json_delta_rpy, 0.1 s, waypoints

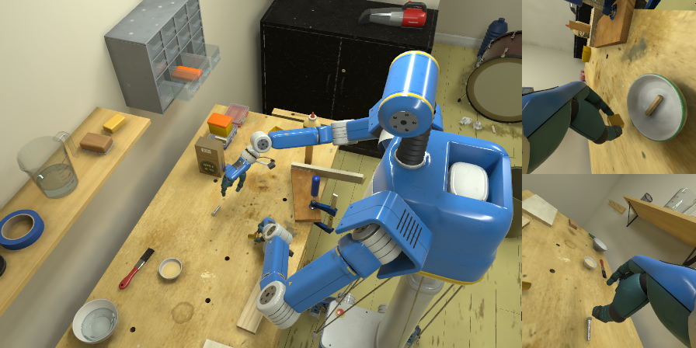R 624 -77 175, 17 26 -95, 52 79 31, 32, tips 15 14 124, 15 79 125, 6 44 74. L 492 1 49, 56 8 -83, -14 99 0, 11, tips 15 -27 124, 15 -62 125, 7 -44 63. Base. Camera 147 856 1436, 24 -62 -75, -94 -33 -2

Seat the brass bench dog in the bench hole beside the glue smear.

{"right": {"position": {"x": -0.1, "y": 0.2, "z": 0.5}, "thumb": {"thumb_x": 0.0, "thumb_y": -0.2, "thumb_z": 0.0}, "index": {"index_x": 0.2, "index_y": -0.3, "index_z": -0.4}, "middle": {"middle_x": 0.0, "middle_y": 0.0, "middle_z": 0.1}}, "left": {"position": {"x": 7.6, "y": 8.4, "z": 15.9}, "rotation": {"roll": -1.4, "pitch": 4.5, "yaw": 4.5}, "grip": 0.00, "thumb": {"thumb_x": 1.9, "thumb_y": -18.0, "thumb_z": -5.5}, "index": {"index_x": 3.1, "index_y": 16.4, "index_z": -6.2}, "middle": {"middle_x": -0.1, "middle_y": 0.0, "middle_z": -0.1}}, "base": {"forward": 0.3, "left": 0.0, "turn_left": 0.0}}
